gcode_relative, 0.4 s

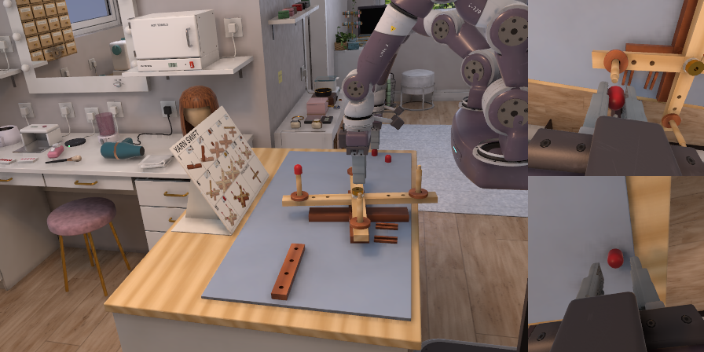R 378 -483 55, -1 0 -100, 0 -100 0, 37. L 374 173 213, -1 0 -100, 0 -100 0, 22. Base. Camera 269 1273 703, 28 -88 -40, -96 -27 -8

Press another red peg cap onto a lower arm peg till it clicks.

T1 G91 G1 X2.2 Y0.8 Z-27.3
T2 G91 G1 X-0.1 Y1.4 Z-28.1 A0.0 B0.0 C0.0 S0.0
